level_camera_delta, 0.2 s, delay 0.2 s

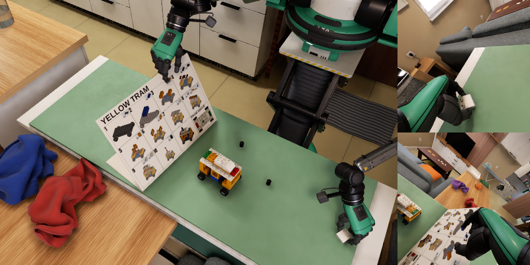R -84 684 775, 0 100 0, -53 0 -85, 23, tips 15 20 124, 15 73 126, 7 44 74, -10 40 66, -21 39 60. L 457 987 377, -1 100 -1, -43 0 90, 14, tips 15 -26 124, 15 -66 125, 6 -44 70, -10 -40 62, -21 -40 56. Base. Camera 1017, 0 78 62, 100 0 0

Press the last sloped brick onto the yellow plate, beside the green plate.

R500500500500500500501t500500500i500500500m500500500r500500500l500500499 L500498500500500500486t502478493i504523492m500500495r500499495l500499497 B500500500
